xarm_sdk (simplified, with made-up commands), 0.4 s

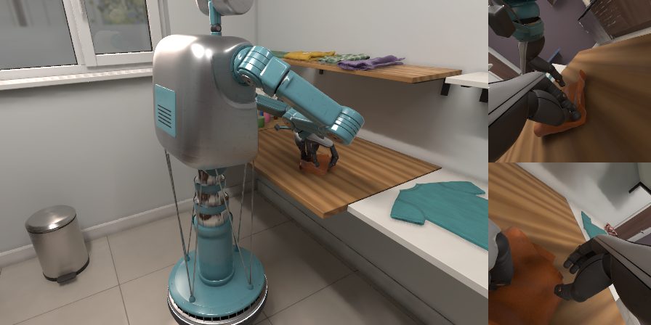R 377 -253 819, 4 -11 -99, 63 -77 11, 33, tips 15 23 125, 21 71 125, 4 71 126. L 394 -131 795, -7 -30 -95, 32 89 -31, 0, tips 10 -52 120, 20 -39 121, 6 -56 128. Base. Camera -500 -982 1328, 51 75 -41, 82 -57 -2
right.set_servo_cartesian([376.7, -252.9, 819.0, 173.6, 2.0, 38.8])
right.set_gripper_position(297)
right.move_thumb(14.8, 22.6, 124.7)
right.move_index(21.2, 71.3, 125.5)
right.move_middle(3.8, 70.9, 125.7)
left.set_servo_cartesian([394.0, -130.5, 795.5, -161.9, 2.0, 160.7])
left.set_gripper_position(0)
left.move_thumb(10.0, -52.2, 120.3)
left.move_index(20.0, -38.6, 120.8)
left.move_middle(5.6, -55.9, 128.1)
base.move(0.0, 0.0, 0.0)

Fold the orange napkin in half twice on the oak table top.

right.set_servo_cartesian([379.8, -255.1, 810.1, 172.2, 1.8, 36.8])
right.set_gripper_position(299)
right.move_thumb(14.9, 22.7, 124.5)
right.move_index(21.2, 71.4, 125.5)
right.move_middle(3.8, 71.0, 125.7)
left.set_servo_cartesian([393.8, -129.8, 793.4, -162.0, 1.8, 160.7])
left.move_thumb(19.5, -78.9, 104.1)
left.move_index(17.9, -25.4, 112.7)
left.move_middle(5.0, -36.2, 117.1)
